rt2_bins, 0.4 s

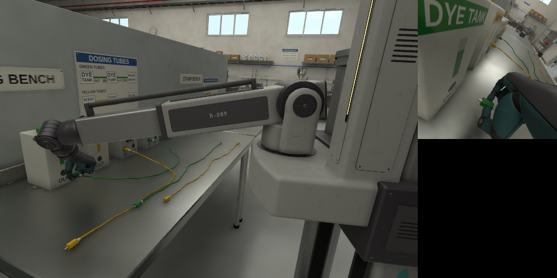R 745 -74 48, 19 -4 -98, -30 -95 -2, 0, tips 18 36 103, 18 61 105, 7 32 70, -8 29 64, -17 31 56. Base. Camera 212 652 443, 9 -96 -27, -99 -11 6

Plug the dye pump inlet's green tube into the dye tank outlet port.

0 159 119 121 126 126 125 255 128 128 128 128 128 128 128 128 128 128 128 128 128 128 128 128 128 128
